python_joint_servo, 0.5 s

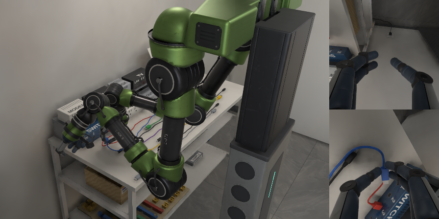R joints -24 17 83 -6 -113 -27, 556 5 833, 29 34 -89, 58 68 45, 7, tips 0 -13 144, 12 9 146, -12 14 147. L joints -3 -4 129 -41 -99 -95, 493 276 971, 43 -1 -90, 1 100 0, 24, tips 0 21 145, 12 -20 147, -12 -20 147. Torso joints 642. Base. Camera -354 920 1764, 48 -71 -51, -82 -57 3
right.servo_j([-0.413, 0.305, 1.457, -0.107, -1.970, -0.480])
right.gripper.move(0.007)
right.move_thumb(0.000, -0.013, 0.144)
right.move_index(0.012, 0.009, 0.146)
right.move_middle(-0.012, 0.014, 0.147)
left.servo_j([-0.047, -0.066, 2.252, -0.722, -1.723, -1.656])
left.gripper.move(0.024)
left.move_thumb(0.000, 0.021, 0.145)
left.move_index(0.012, -0.020, 0.147)
left.move_middle(-0.012, -0.020, 0.147)
torso.move(0.642)
base.move(0.000, 0.000, 0.000)

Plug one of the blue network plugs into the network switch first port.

right.servo_j([-0.465, 0.554, 1.033, -0.487, -1.873, -1.078])
right.gripper.move(0.000)
right.move_thumb(0.000, 0.005, 0.136)
right.move_index(0.012, -0.005, 0.139)
right.move_middle(-0.012, -0.003, 0.140)
left.servo_j([-0.047, -0.066, 2.253, -0.721, -1.723, -1.656])
